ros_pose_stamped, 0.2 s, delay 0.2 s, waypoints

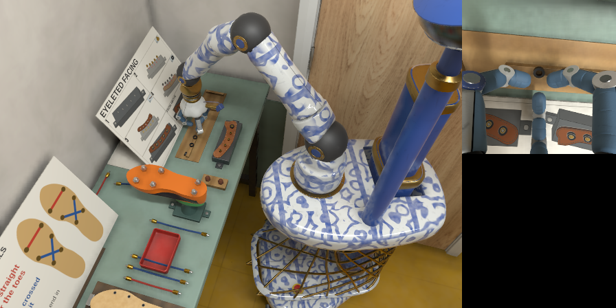R 420 -291 34, 0 0 -100, 71 70 0, 23, tips 0 -19 133, 16 9 133, -17 10 133. Base. Camera 328 662 1178, -1 -58 -81, -100 7 -3
pose: {position: {x: 0.4196, y: -0.2909, z: 0.0342}, orientation: {x: 0.385, y: 0.923, z: -0.002, w: 0.000}}
gripper: {position: 0.0227}
thumb: {thumb_x: 0.0000, thumb_y: -0.0194, thumb_z: 0.1327}
index: {index_x: 0.0164, index_y: 0.0095, index_z: 0.1328}
middle: {middle_x: -0.0171, middle_y: 0.0098, middle_z: 0.1329}
base: {forward: 0.0000, left: 0.0000, turn_left: 0.000}

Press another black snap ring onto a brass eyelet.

pose: {position: {x: 0.4151, y: -0.2902, z: 0.0162}, orientation: {x: 0.380, y: 0.925, z: -0.002, w: -0.001}}
gripper: {position: 0.0228}
thumb: {thumb_x: 0.0000, thumb_y: -0.0195, thumb_z: 0.1328}
index: {index_x: 0.0165, index_y: 0.0095, index_z: 0.1328}
middle: {middle_x: -0.0172, middle_y: 0.0100, middle_z: 0.1329}
